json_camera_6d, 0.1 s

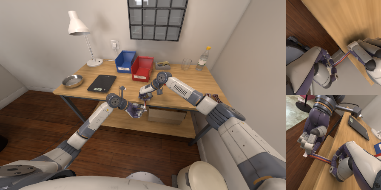R 13 39 678, -2 73 68, -98 -14 11, 0, tips 17 41 105, 19 50 107, 6 45 63, -10 43 56, -22 42 51. L 23 98 621, 99 14 5, 12 -53 -84, 1, tips 18 -35 106, 18 -59 108, 6 -43 74, -10 -40 66, -21 -39 59. Head 8 46. Camera 1247, 0 -70 -71
{"right": {"position": [0.013, 0.039, 0.678], "rotation": [-0.175, 0.671, -0.721, -0.984, -0.137, 0.112], "gripper": 0.000, "thumb": [0.017, 0.041, 0.105], "index": [0.019, 0.050, 0.107], "middle": [0.006, 0.045, 0.063], "ring": [-0.010, 0.043, 0.056], "little": [-0.022, 0.042, 0.051]}, "left": {"position": [0.023, 0.098, 0.621], "rotation": [0.085, -0.836, 0.543, 0.118, -0.532, -0.838], "gripper": 0.001, "thumb": [0.018, -0.035, 0.106], "index": [0.018, -0.059, 0.108], "middle": [0.006, -0.043, 0.074], "ring": [-0.010, -0.040, 0.066], "little": [-0.021, -0.039, 0.059]}, "head": [0.147, 0.796]}

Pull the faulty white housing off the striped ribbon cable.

{"right": {"position": [0.013, 0.049, 0.685], "rotation": [-0.173, 0.664, -0.727, -0.985, -0.129, 0.117], "gripper": 0.000, "thumb": [0.021, 0.063, 0.090], "index": [0.024, 0.031, 0.091], "middle": [0.006, 0.045, 0.064], "ring": [-0.010, 0.043, 0.056], "little": [-0.022, 0.042, 0.051]}, "left": {"position": [0.024, 0.094, 0.625], "rotation": [0.085, -0.834, 0.544, 0.118, -0.534, -0.837], "gripper": 0.001, "thumb": [0.018, -0.035, 0.106], "index": [0.018, -0.059, 0.108], "middle": [0.006, -0.044, 0.074], "ring": [-0.010, -0.040, 0.066], "little": [-0.021, -0.039, 0.059]}, "head": [0.147, 0.796]}
